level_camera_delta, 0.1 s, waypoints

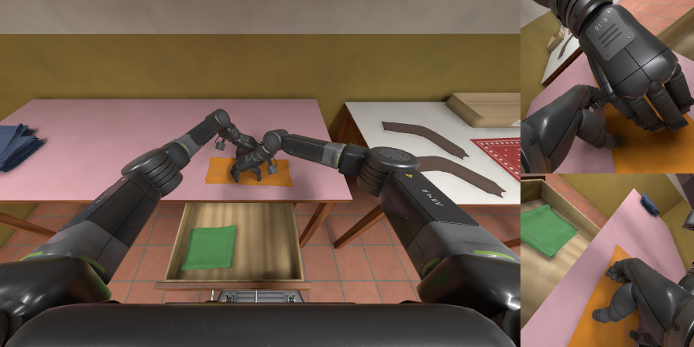R -51 577 410, 0 100 0, -100 0 -1, 73, tips 15 2 125, 21 90 126, 4 90 125, -12 91 122, -28 92 108. L -49 578 512, 0 100 0, -100 0 0, 72, tips 15 -3 125, 21 -90 125, 4 -90 126, -12 -91 122, -28 -93 108. Base. Head 0 52. Camera 1413, 0 80 61, 100 0 0

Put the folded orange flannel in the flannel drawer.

R500508500500500500496t500505500i500498500m500499500r500494500l500495501 L500504500500500500499t500499500i500500500m500500500r500500500l500501501 B500500500 E500500
